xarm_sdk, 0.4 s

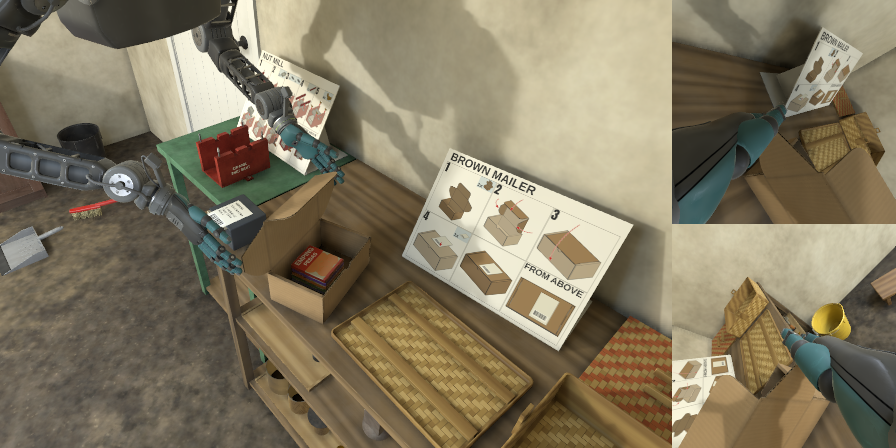R 368 -181 238, 46 85 -27, 67 -53 -51, 30, tips 55 104 74, 27 143 97, 4 153 102, -18 145 97. L 353 82 212, 54 -79 -29, -61 -60 51, 29, tips 55 -103 74, 26 -141 100, 5 -154 102, -17 -145 98. Base. Camera 935 -673 832, -42 64 -64, 83 55 0
right.set_servo_cartesian([368.2, -181.0, 238.3, -118.0, -54.6, -5.1])
right.set_gripper_position(262)
right.move_thumb(55.5, 103.6, 74.4)
right.move_index(26.7, 143.1, 96.9)
right.move_middle(4.4, 153.2, 102.0)
right.move_ring(-17.7, 144.6, 97.3)
left.set_servo_cartesian([353.3, 82.2, 212.0, 119.2, -54.2, 10.1])
left.set_gripper_position(256)
left.move_thumb(55.0, -103.5, 74.5)
left.move_index(26.2, -141.1, 100.1)
left.move_middle(4.8, -153.7, 101.9)
left.move_ring(-17.3, -144.7, 97.7)
base.move(0.0, 0.0, 0.0)

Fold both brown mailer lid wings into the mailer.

right.set_servo_cartesian([364.1, -181.4, 222.7, -118.0, -54.6, -4.6])
right.move_index(27.1, 143.0, 97.4)
right.move_middle(4.4, 153.2, 102.1)
right.move_ring(-16.9, 143.9, 98.0)
left.set_servo_cartesian([353.4, 82.1, 211.8, 119.1, -54.2, 10.1])
left.set_gripper_position(255)
left.move_thumb(55.9, -103.4, 74.4)
left.move_index(27.0, -143.0, 97.4)
left.move_middle(4.8, -153.7, 102.0)
left.move_ring(-17.2, -144.7, 97.6)
base.move(0.1, 0.0, 0.0)
